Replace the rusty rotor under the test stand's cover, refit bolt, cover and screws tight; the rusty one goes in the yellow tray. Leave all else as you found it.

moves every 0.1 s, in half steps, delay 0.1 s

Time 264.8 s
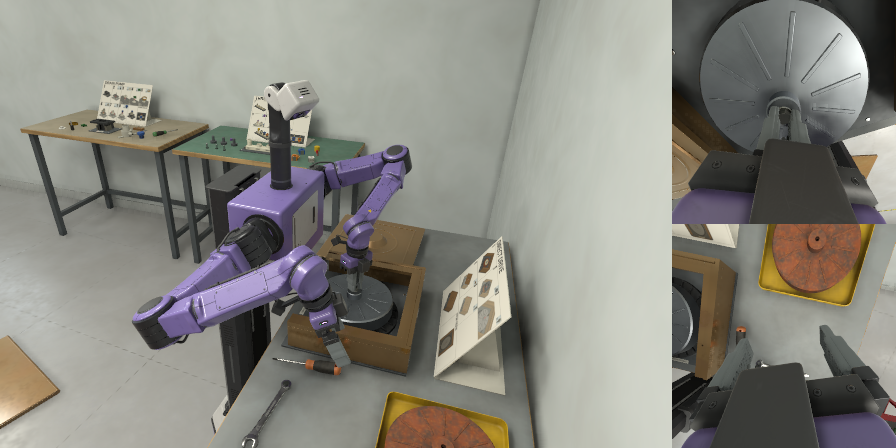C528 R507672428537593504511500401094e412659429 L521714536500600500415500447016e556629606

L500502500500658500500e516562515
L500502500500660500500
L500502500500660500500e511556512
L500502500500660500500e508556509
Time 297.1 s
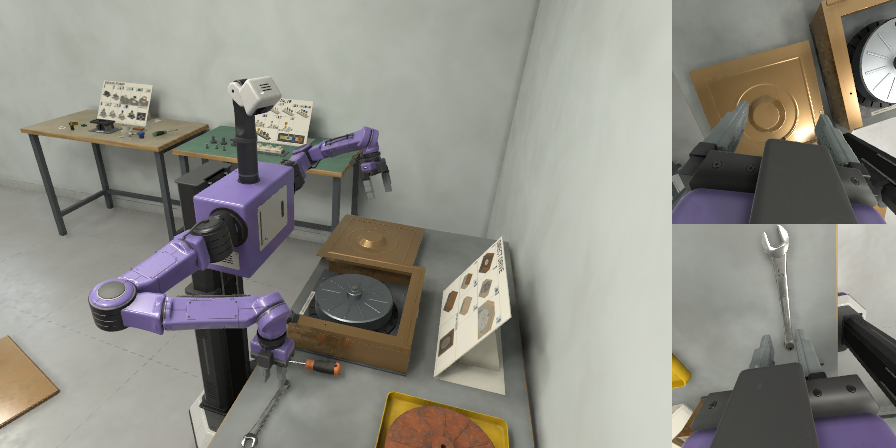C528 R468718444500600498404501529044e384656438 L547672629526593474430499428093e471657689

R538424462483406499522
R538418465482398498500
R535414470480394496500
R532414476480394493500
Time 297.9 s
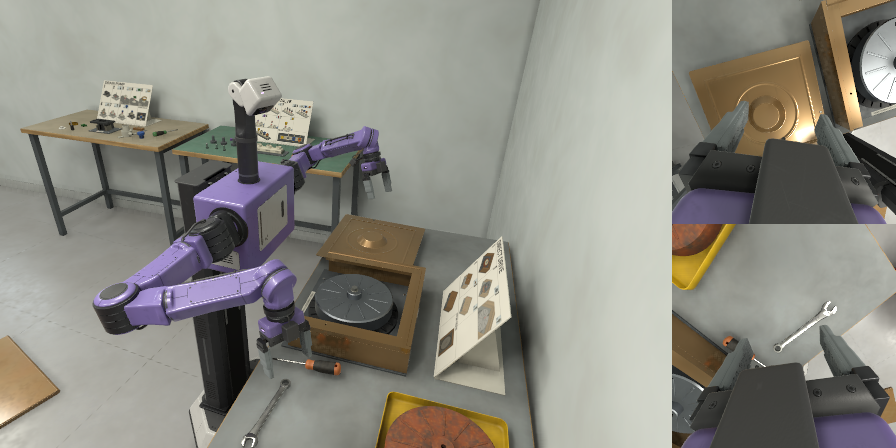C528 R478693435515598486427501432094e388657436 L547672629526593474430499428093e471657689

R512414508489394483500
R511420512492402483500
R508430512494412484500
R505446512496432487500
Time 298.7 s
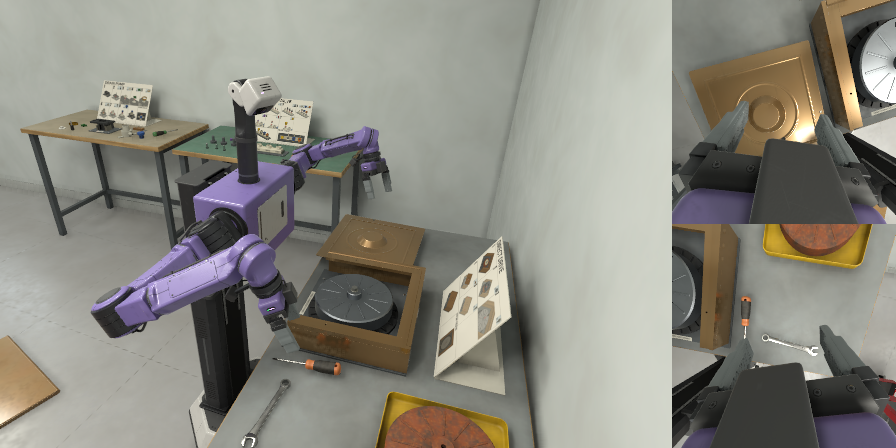C528 R481673438537593503508500400094e386660438 L547672629526593474430499428093e471657689

hold
hold
hold
B495500501
B485500501
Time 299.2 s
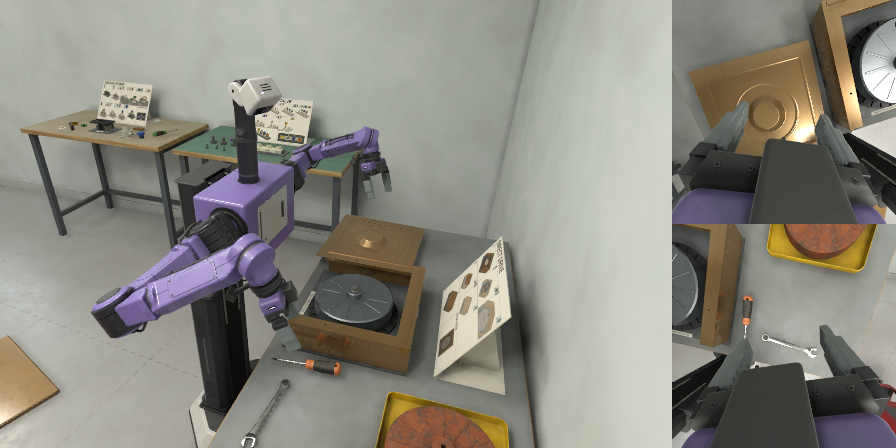C528 R481672438538593504511500401094e386660437 L547672629526593474430499428093e471657689

B474500502
R490496504 B465500503
B456500504
B448500505
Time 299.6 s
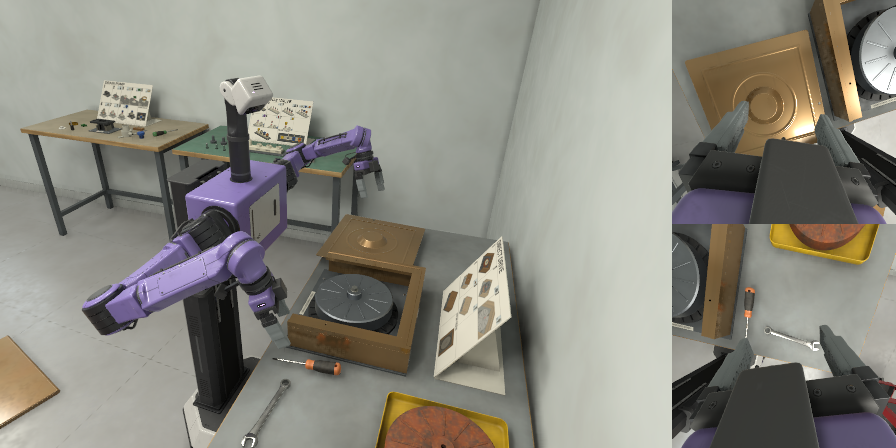C528 R471672442537593504511500401094e373660442 L535672634526593474431499428093e456657694

B441500505
B436500506
B433500506
B431499507
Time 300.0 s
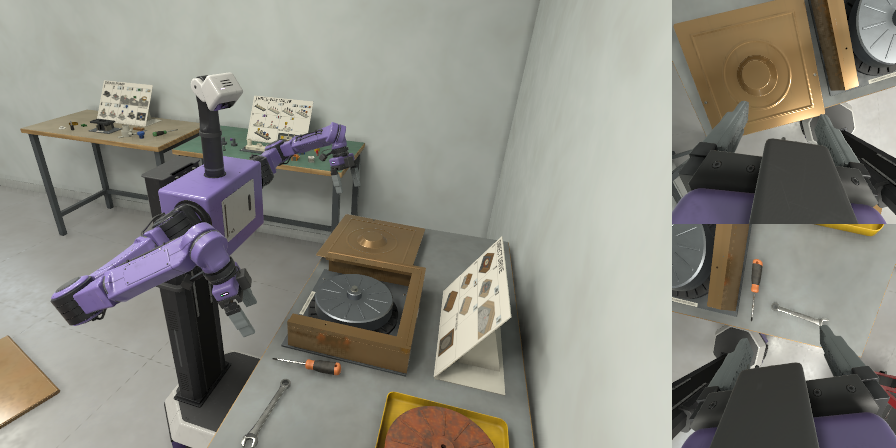C528 R448672451537593505513500401094e350660450 L510673644527593474432499427093e429657703

B432499507
B434500505
B437500503
B442500505
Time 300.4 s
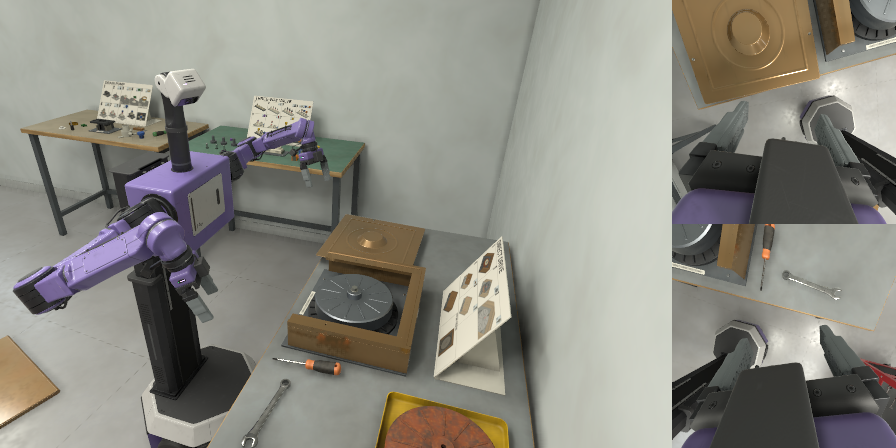C528 R425672460537593505514500401094e331660455 L484672654527593475433499426093e406657710

B449500506
B457500504
B466500503
B476500502
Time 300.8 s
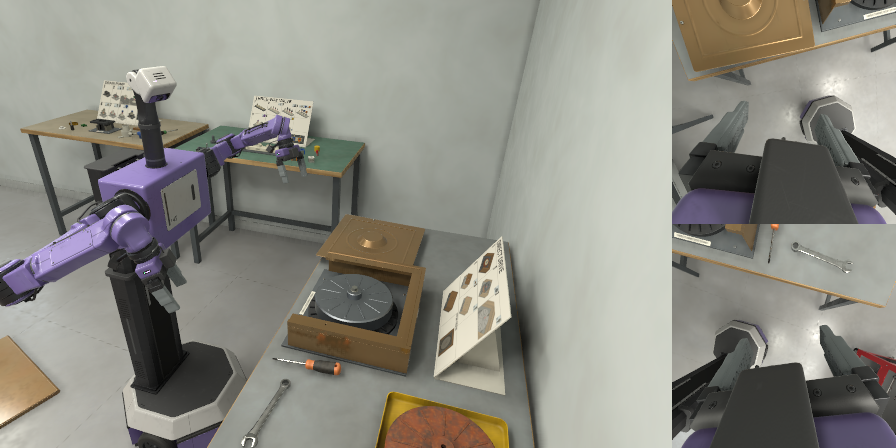C528 R405672467538593506516500401094e311660461 L461672662528593475434499425093e383657717

B486500501
hold
hold
hold
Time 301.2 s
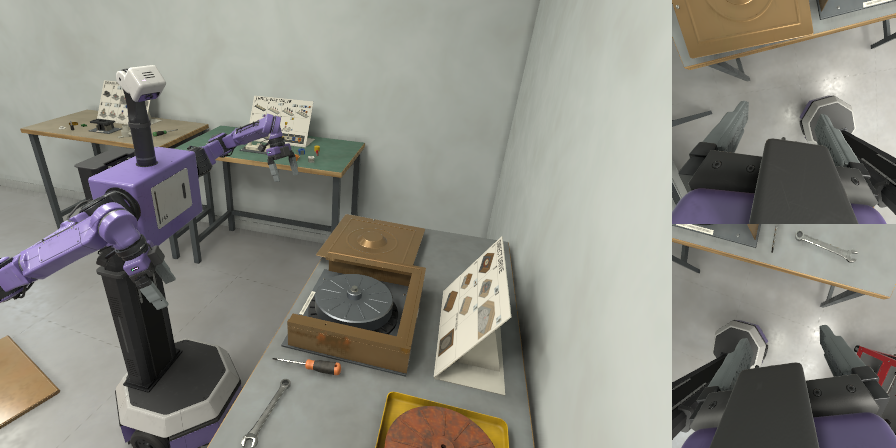C528 R399672469537593506516500401094e305660463 L454672664528593475434499425093e376657719

hold
hold
hold
L501502499
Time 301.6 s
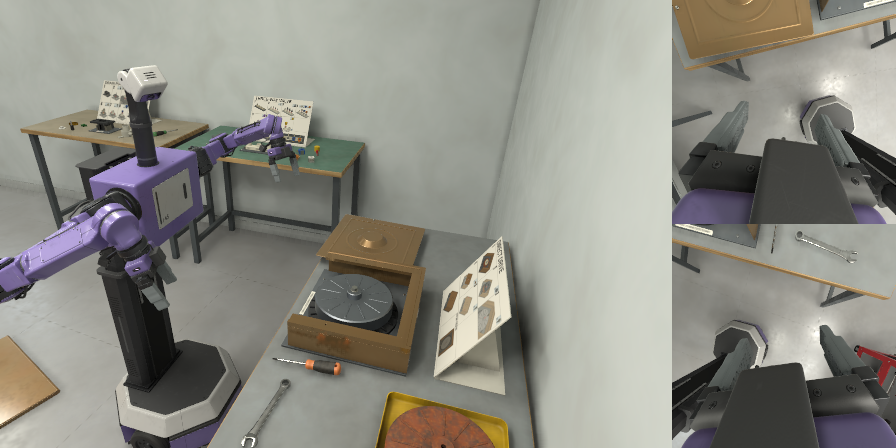C528 R400672469537593506516500401094e305660463 L455672664528593475434499425093e376657719

L505504493496498501500
L508510485491494502500
L511514476484490504500
L517520468477486505500
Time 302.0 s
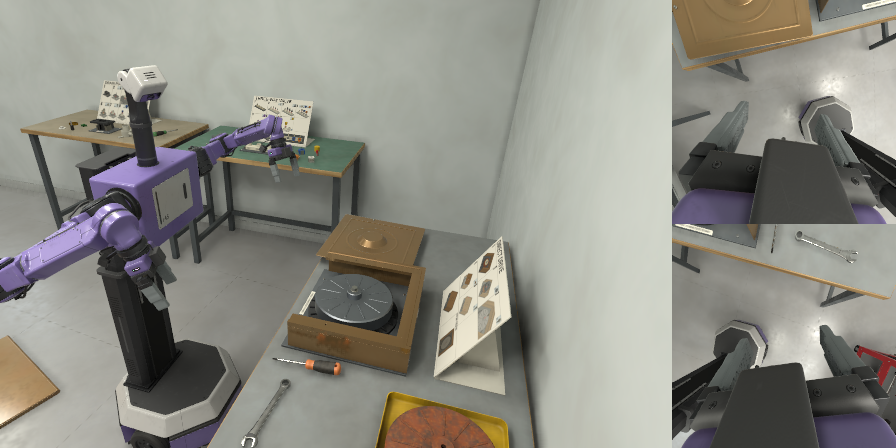C528 R400672469537593506516500401094e305660463 L456673662527592473436497424093e376657719

L524526459470482506500
L530532450466476507500
L536536445460472507500
L542538442456468508500
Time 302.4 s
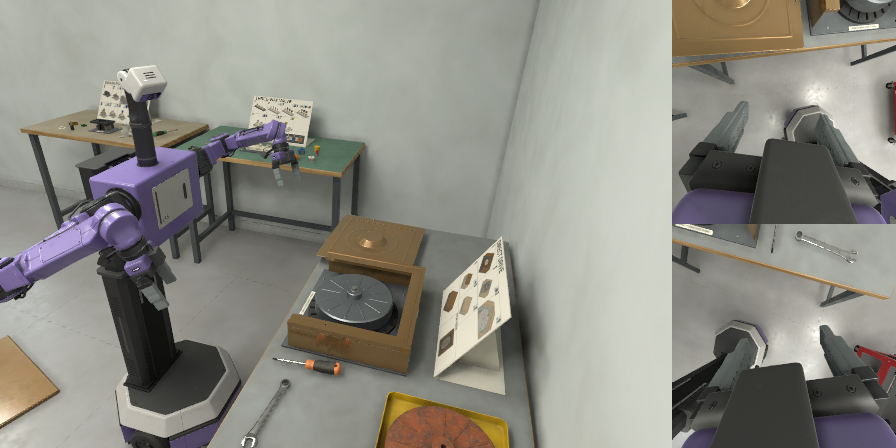C528 R400672469537593506516500401094e305660463 L459677657527589464442485420093e377657719

L549540441452464506500
L555544441449460506500
L562546446445456505500
L566548453443454503500
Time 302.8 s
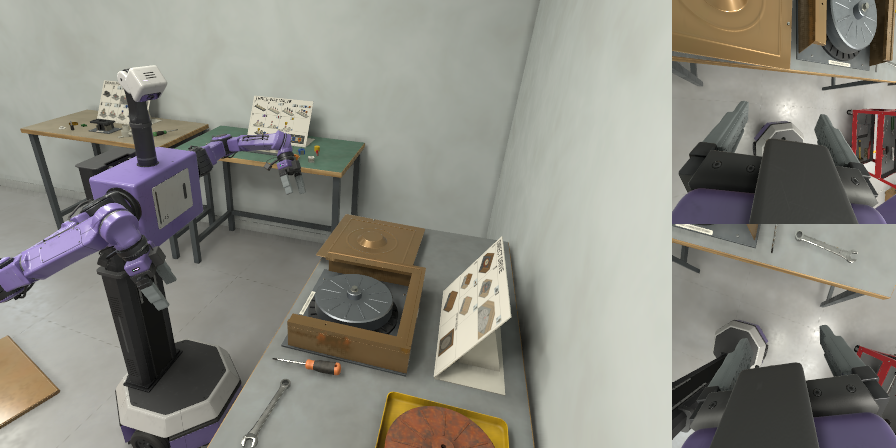C528 R400672469537593506516500401094e305660463 L466683648532579448459463417093e378657719

L568550462443452503500
L569552472443450500500
L566554483445448499500
L561554496445446496500
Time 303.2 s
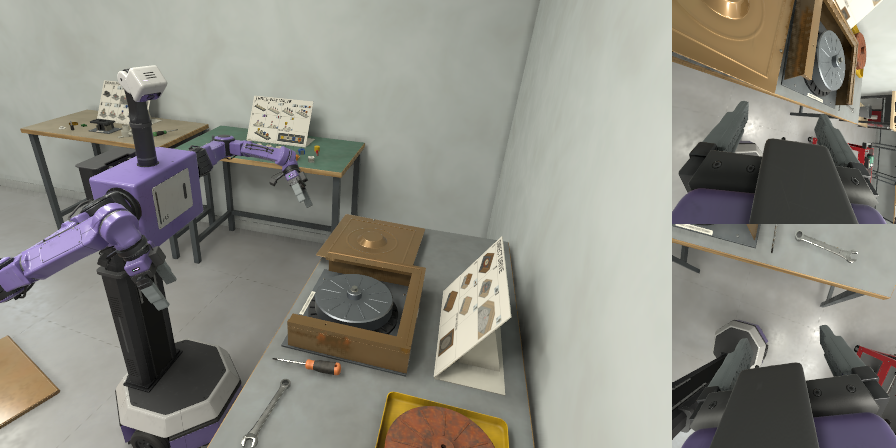C528 R400672469537593506516500401094e305660463 L478692641547560436483435426093e380658719

L555554507446446495500
L547554519448448494500
L537554531449450492500
L527552541451450491500
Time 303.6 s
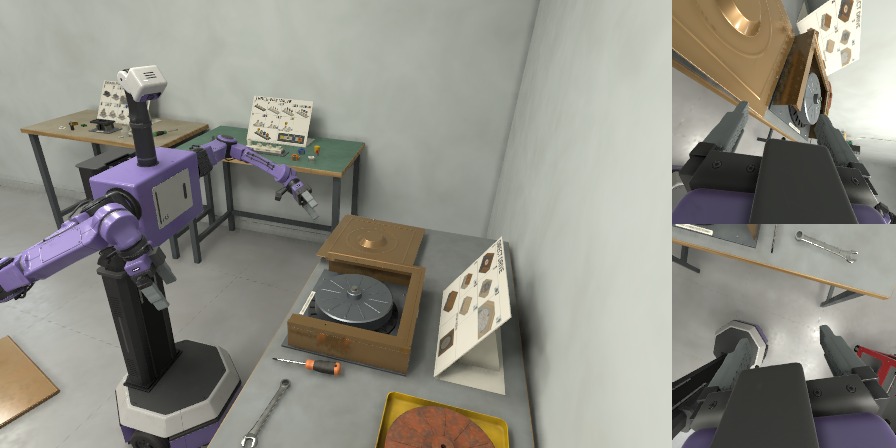C528 R400672469537593506516500401094e305660463 L486700641564543437498418443093e380658719

L516548547454452491500e499510499
L508546553457456488500e500506500
L498542557459460488500e500502500
L489538556462464488500
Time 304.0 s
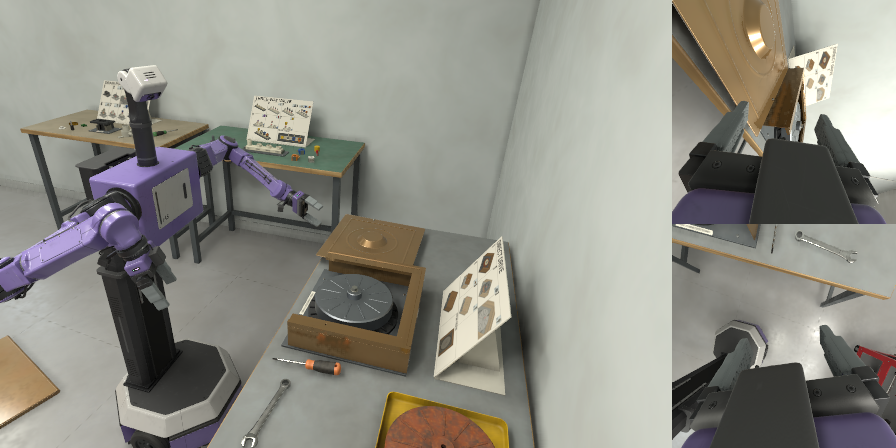C528 R400672469537593506516500401094e305660463 L489707647581525447506406466093e380660718

L482532554465468489500
L479528551471470489500
L477526549475474490500
L477522543478478491500
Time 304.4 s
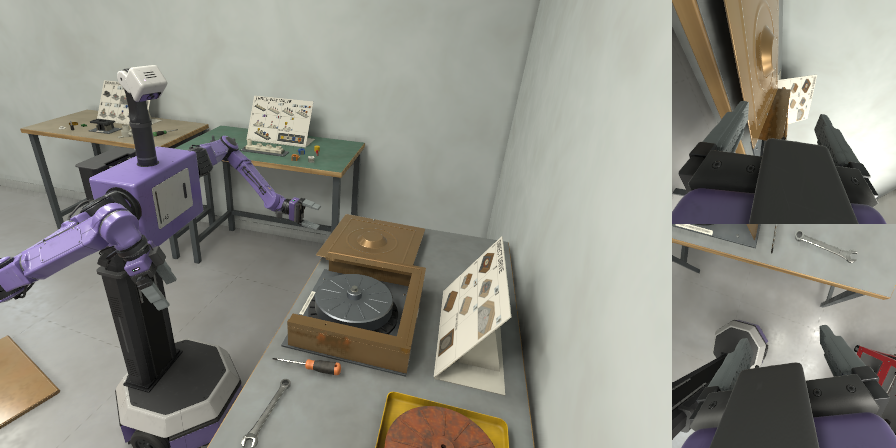C528 R400672469537593506516500401094e305660463 L487713657592509461504401487093e380661718

L477518537480482493500
L482512530485486495500e503498500
L485508522489490497500
L491506514
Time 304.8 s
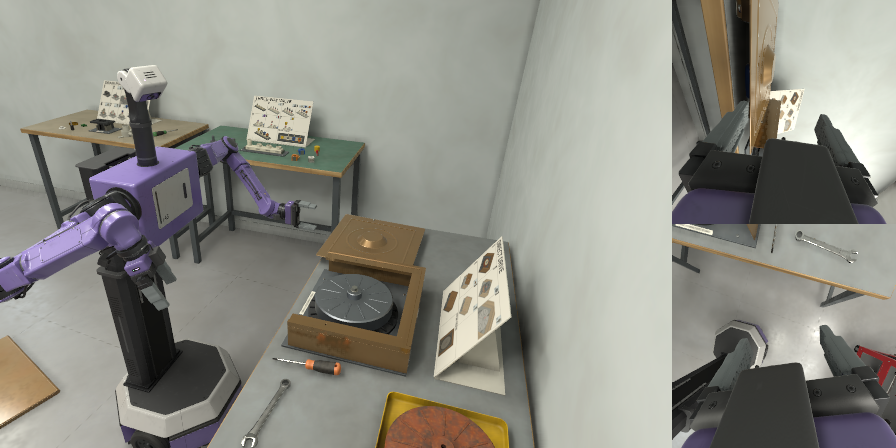C528 R400672469537593506516500401094e305660463 L484716662595502469501400497093e380661718

L495502507496496498500
L500500503499498499500
hold
L500500500
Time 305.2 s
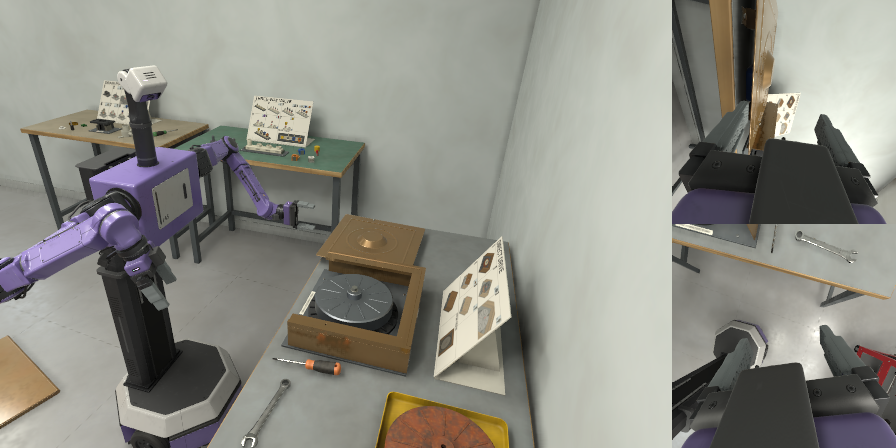C528 R400672469537593506516500401094e305660463 L483717664596500472500400500093e380661718

hold
hold
R511504506499490501500 L504504499500500500460
R526506514496478504500 L512512495500502500460
R554514526490456507500 L523524492500502500460
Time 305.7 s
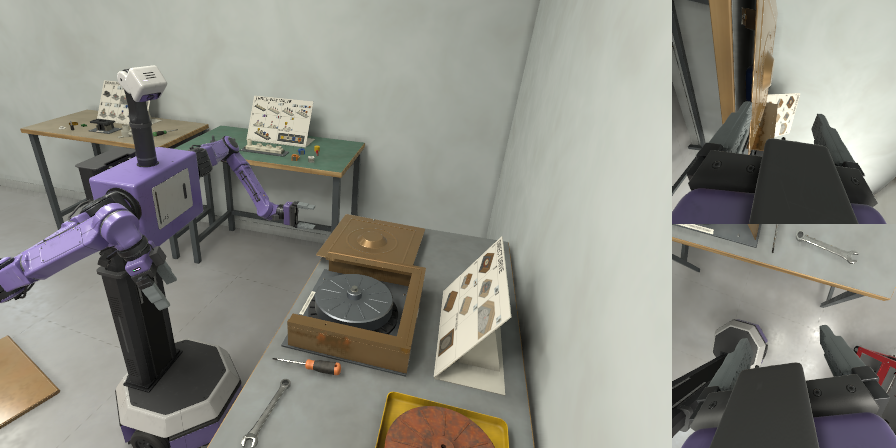C528 R400672469537593507518500402094e305660463 L483717664596500472500400500069e381661718

R580520537485436511500 L537534490500502500463
R605528550480414513500 L549544488500504500500
R623532558475398512500 L559552487
R636534562470388509500 L562554484500504500500
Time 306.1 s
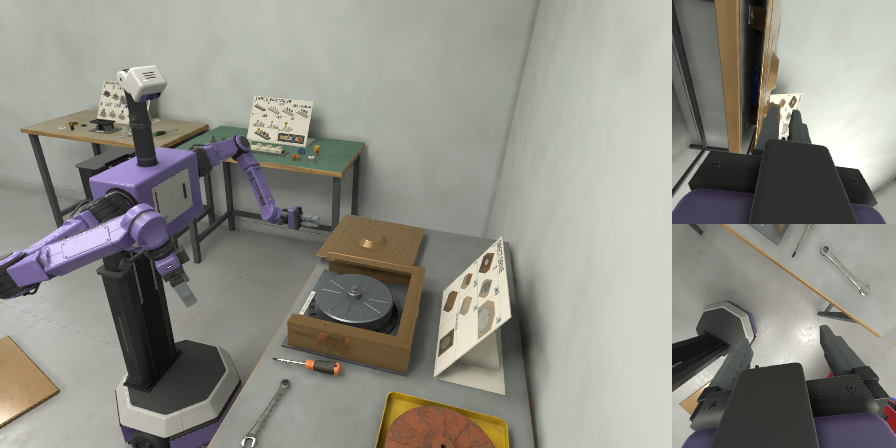C528 R413675475528595510551494414094e316653458 L488722662595500470500400500018e395657715

R642534566469384504500 L563552480500504500500
R644536566467382500500 L562544479
R647534566469382496500e665460525 L560534477
R650534566469382490500e654480535 L558522477501502501500
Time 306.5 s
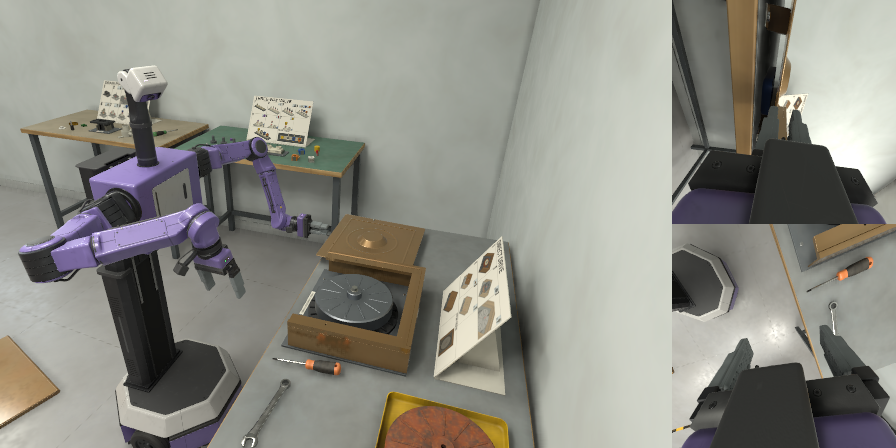C528 R434681485518598509592486463094e341640457 L498730660595499468499400500018e415655703

R651534567472382485500e645498543 L556510478
R653534569474380478500e634516548 L555504480
R653534572477380475500e622530553 L555500480
R653534572480380472500 L550500481
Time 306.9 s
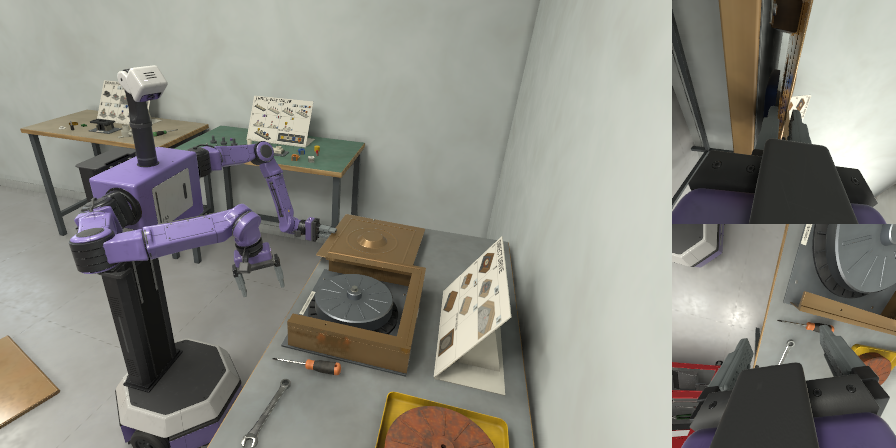C528 R458686496520598506594479528094e365638463 L507732657594500467500400500018e423657696

R651534570483384470500 L545500484
R640530567489392470500 L535500487
R623526561493404471500 L524500491
R596520548497424476500 L514500495
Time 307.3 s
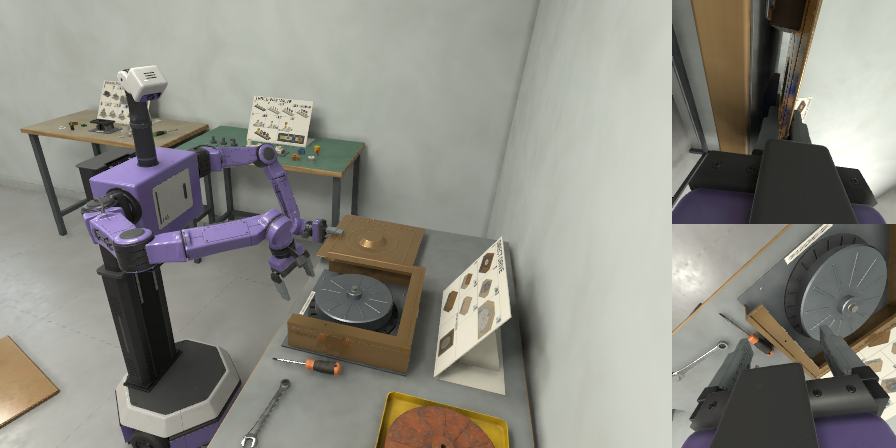C528 R483692508528595515551472581094e387645477 L515732654594500467500400500018e427658691

R569514534498446480500e548536546
R542508519499468487500e526526528
Re514514515 L500498500500500500482
hold
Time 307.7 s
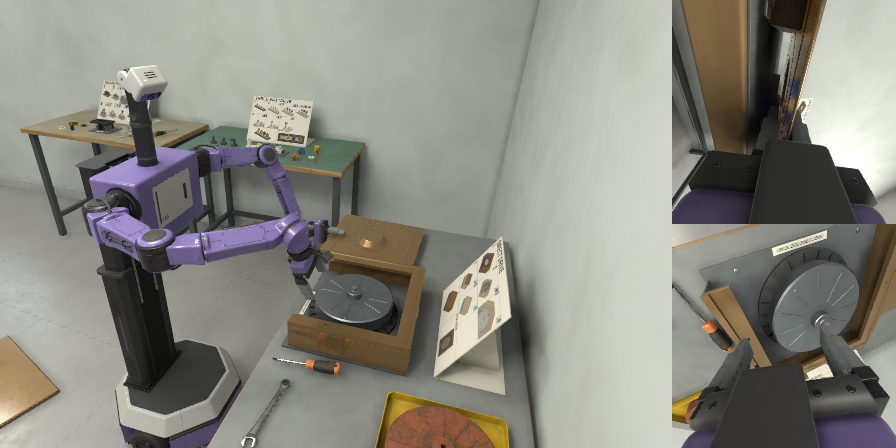C528 R492693513531593522528469591094e392649482 L516732654594500467500400499017e428658690

hold
hold
hold
hold
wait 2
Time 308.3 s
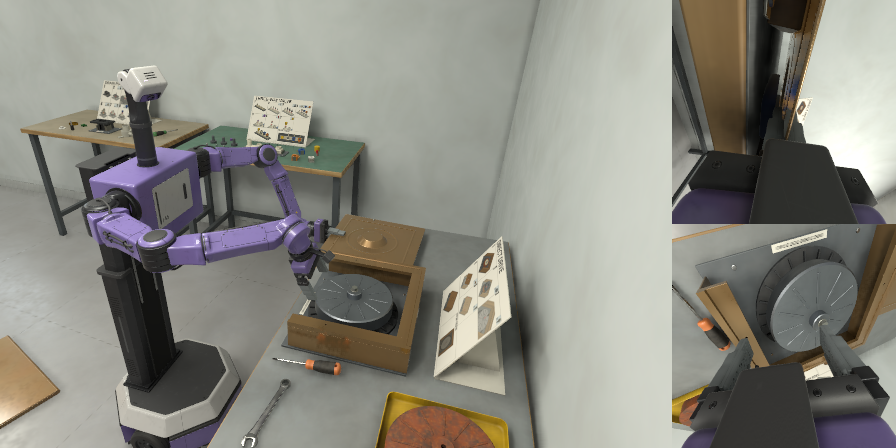C528 R492693513532592522527469591094e393649483 L516732654594500467500400500007e428658690

L499496499499500499500
L499494499500500497500
L499486499499500496500
L500478500499500493500
L500466500498500491500
L500454500496500487500
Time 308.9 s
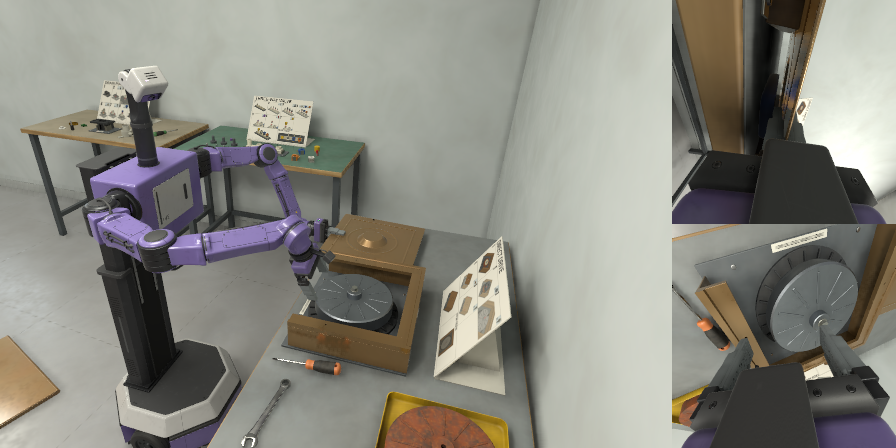C528 R492694513531592522527469591094e393649483 L516731654594501467501400500007e427658691

L499440499494498484500
L499428499495500483500
L499420499
L499414496495500483500
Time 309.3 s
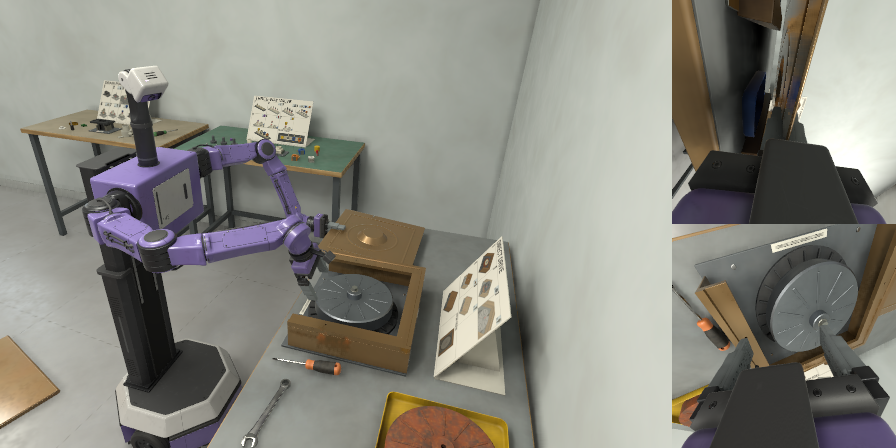C528 R493694513531592522527469591094e393649483 L516724654595498467498400501010e425654694

L495416486495498486500
L494420473
L490426460e485492516
L487434444496500487500
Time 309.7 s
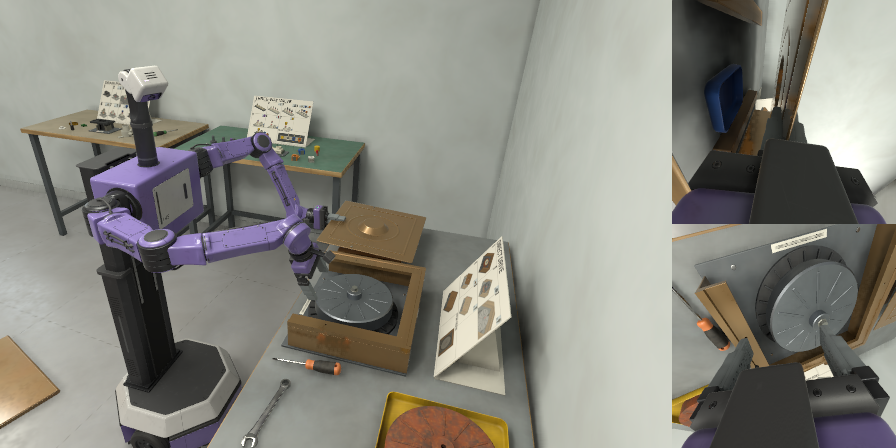C528 R492694513531592522527469591094e393649483 L515713652595497469497400501010e421649699

L483444431
L479456418496498490500
L476466403496500490500
L474472391495502488500
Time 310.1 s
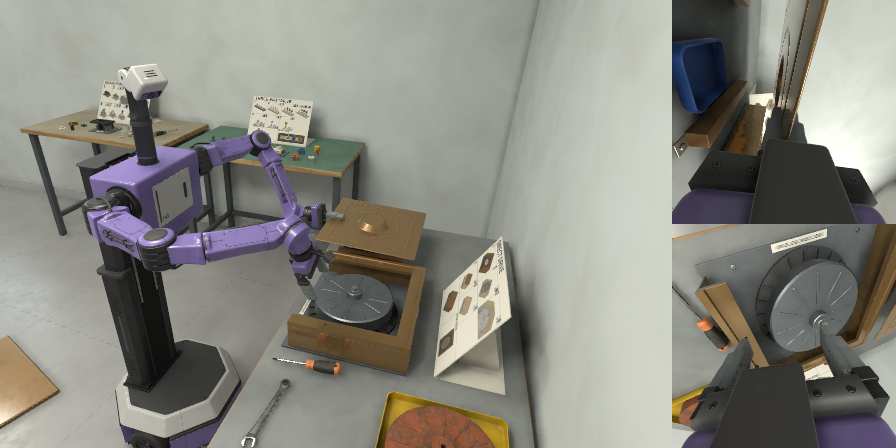C528 R492694513531592522527469591094e393648483 L513706641596496471496400501010e420647699

L472480387495502486500
R497498500 L471484386
L471486386
L471488388496504490500
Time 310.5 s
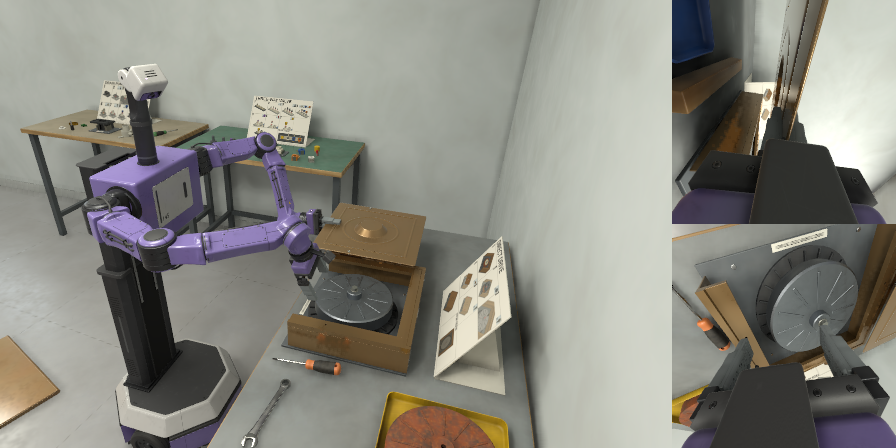C528 R492694513531592522527469591094e393648483 L510704624596493472493400502010e427647691

L471490388
L472492390495504488500
L472492390
L474492391
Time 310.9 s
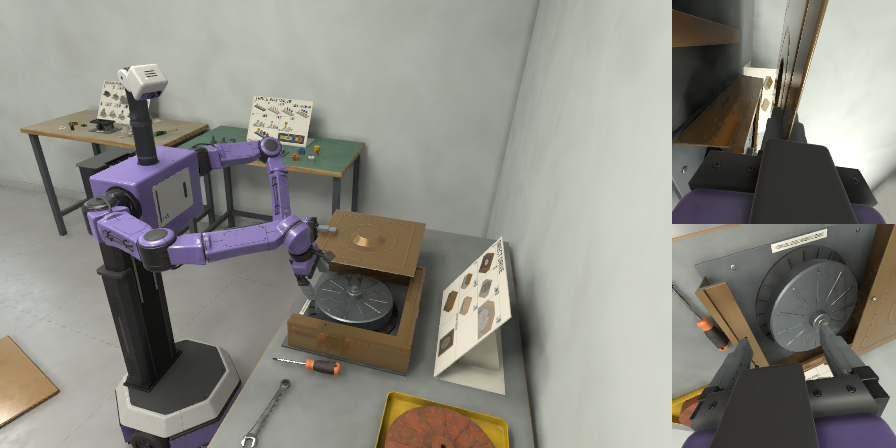C528 R492694513532592522527469591094e393648483 L506703606596492472493400503010e434648680

L474492391
L473492394
L472494393
L473494394
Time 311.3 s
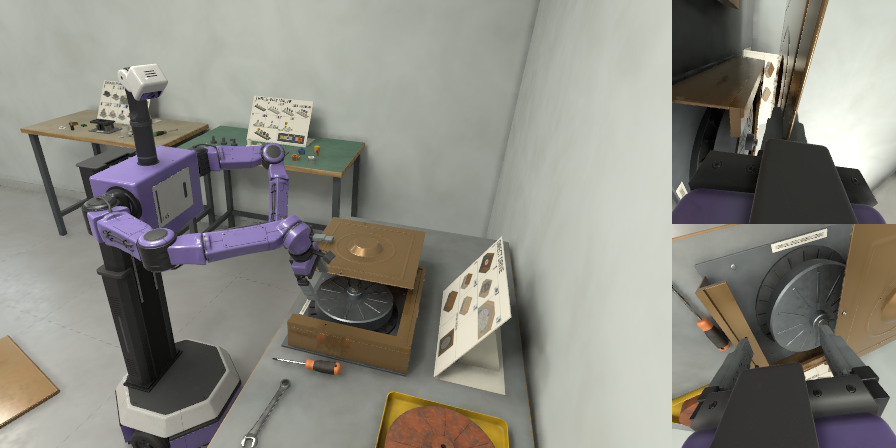C528 R492694513532592522527469591094e393648483 L502704589596492472492400503010e439650667

L473494394
L473492394
L473492394
L473494394
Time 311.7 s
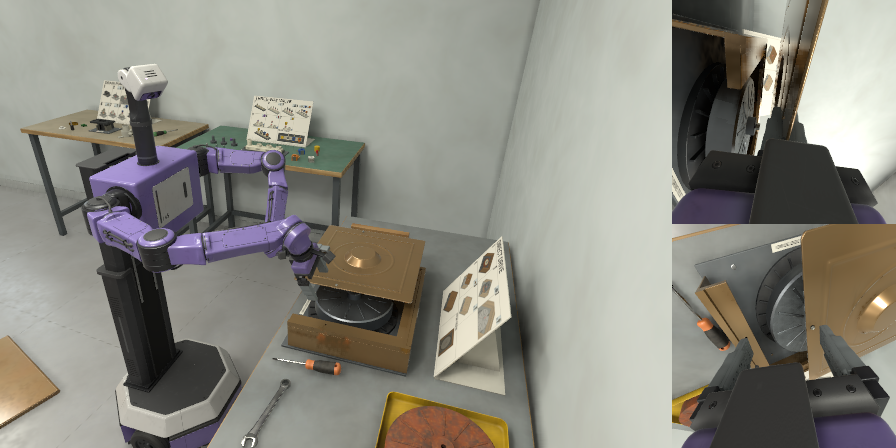C528 R492694513531592522527469591094e393648483 L499704573596492472492400503010e442653654

L473494397
L475496401
L476498411
L478502423
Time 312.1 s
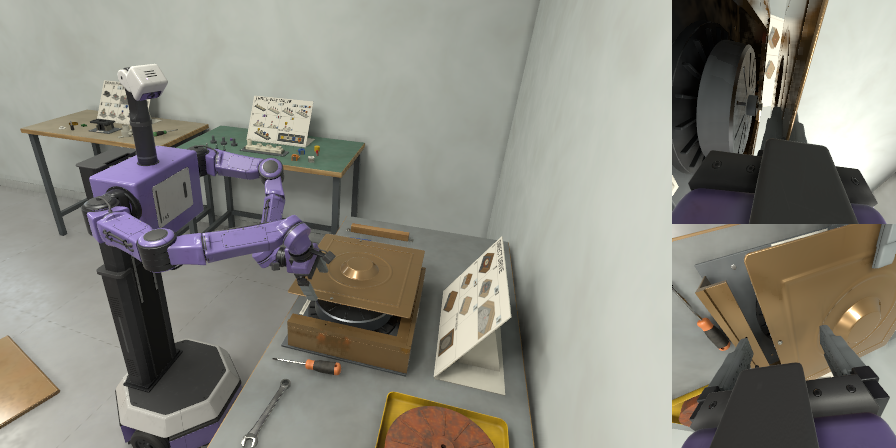C528 R492694512532592522527469591094e393648483 L496704556595492471493400503010e442657640

L483506437
L487510450
L490512466
L492512477
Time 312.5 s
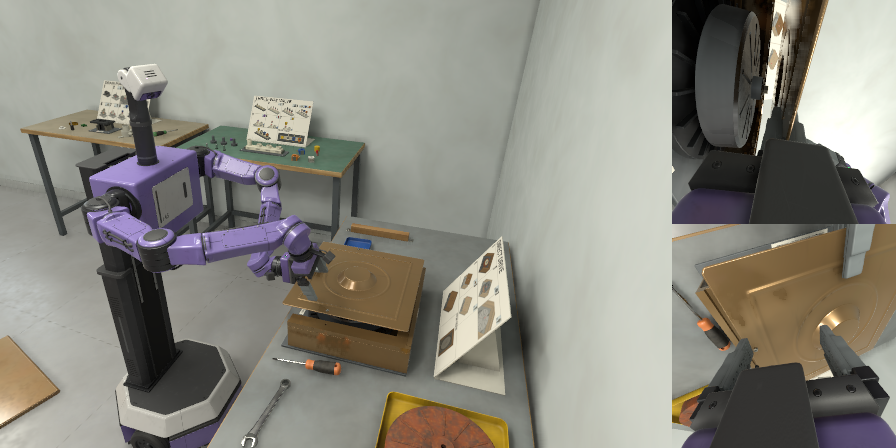C528 R492694512532592522527469591094e393648483 L493707546595492471493400503010e440661631

L495510488499500490500
L497508494
L499506499
L499504501
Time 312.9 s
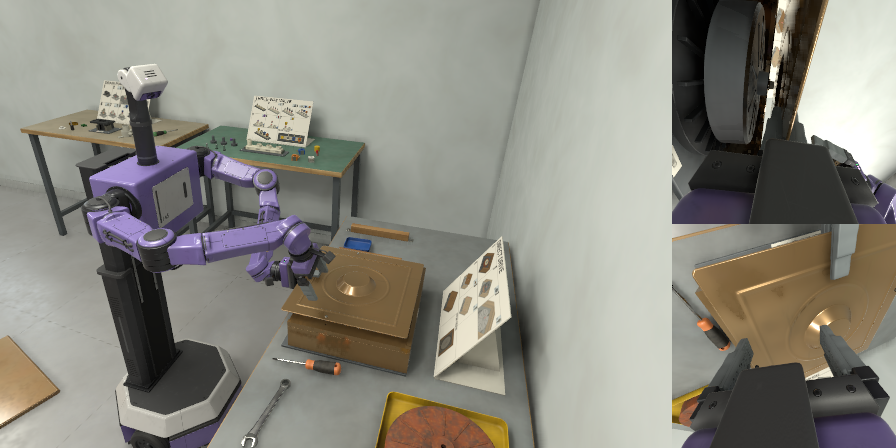C528 R492694512532592522527469591094e393648483 L493709544595492471492400502010e439663628

hold
L499494501496498490500
hold
L499492501496498490500
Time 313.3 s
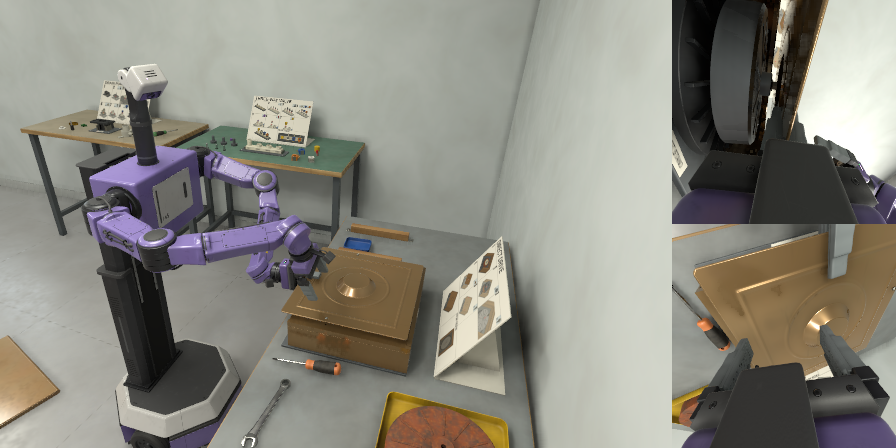C528 R492694512531592522527469591094e393648483 L493711544595492471492400502010e438664627

hold
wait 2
L499492501498498489500
L496492501
L496494501
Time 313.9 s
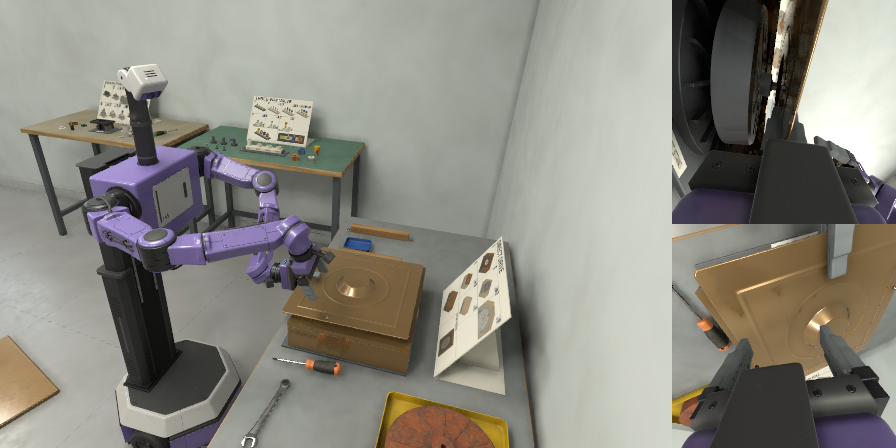C528 R492694512532592522527469591094e393648483 L493711544596492472492400503010e438664627

L493496501498500491500
L493498501
hold
L496496501
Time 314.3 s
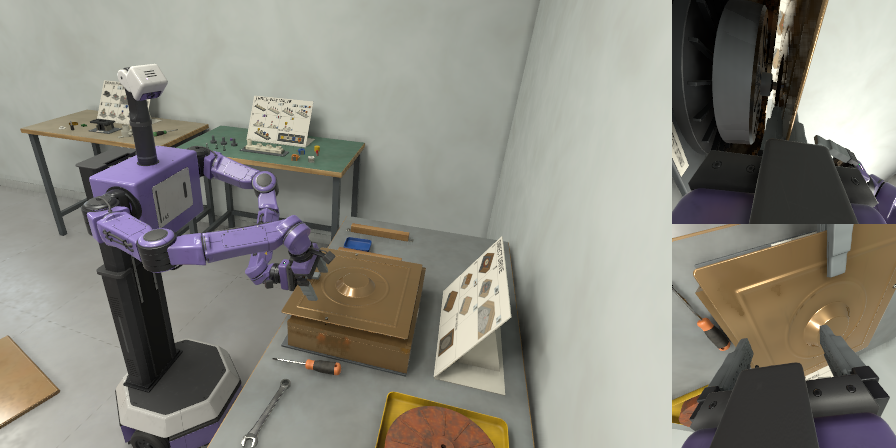C528 R492694512532592522527469591094e393648483 L492711544596491472492400502010e438665626

hold
hold
hold
hold
hold
